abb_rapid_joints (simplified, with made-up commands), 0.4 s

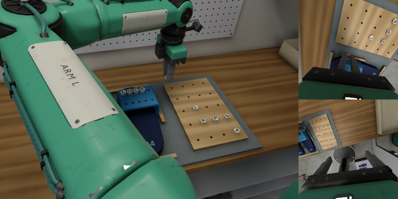R joints 124 42 -90 105 -59 105 -113, 489 -186 399, 0 0 -100, 0 -100 0, 110. L joints 100 31 -105 89 98 -80 -20, 642 142 119, 0 0 -100, -98 -22 0, 15. Torso joints 594. Camera 75 304 565, 71 -13 -69, -15 -99 3
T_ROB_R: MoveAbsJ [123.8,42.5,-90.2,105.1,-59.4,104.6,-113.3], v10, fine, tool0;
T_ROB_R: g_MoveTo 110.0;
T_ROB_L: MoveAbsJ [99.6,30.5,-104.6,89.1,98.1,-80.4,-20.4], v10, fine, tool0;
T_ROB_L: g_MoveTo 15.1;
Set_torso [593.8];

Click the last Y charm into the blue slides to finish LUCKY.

T_ROB_R: MoveAbsJ [123.8,42.5,-90.2,105.1,-59.4,104.6,-113.4], v10, fine, tool0;
T_ROB_L: MoveAbsJ [100.0,39.3,-104.6,95.1,97.0,-81.4,-29.1], v200, fine, tool0;
T_ROB_L: g_MoveTo 0.3;
